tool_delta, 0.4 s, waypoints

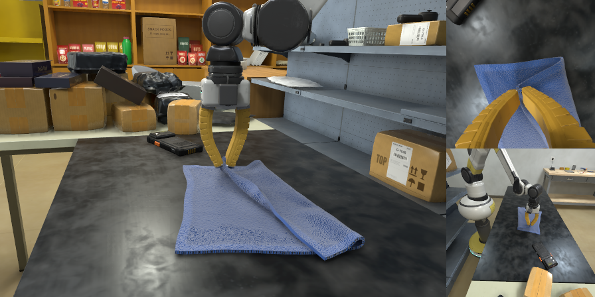R 7 220 631, 1 100 -1, 99 -1 13, 2. Camera 248, 1 28 96, 100 -2 0

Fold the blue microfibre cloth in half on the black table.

R529480511500500500499
